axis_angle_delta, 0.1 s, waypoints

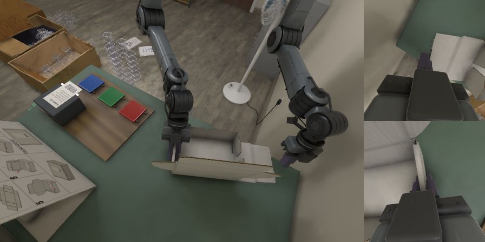R 554 -120 864, 53 1 -85, 1 -100 0, 14. L 542 282 888, 21 1 -98, 1 -100 0, 0. Base. Camera 770 -116 1457, -52 2 -85, -10 99 8

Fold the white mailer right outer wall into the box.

right position: -0.6 -0.1 -2.2; rotation: -0.33 -0.83 0.45 1.0; gripper: 1.2
left position: -0.3 0.0 0.0; rotation: 0.13 0.99 0.03 0.1
base: 0.0 0.0 0.0
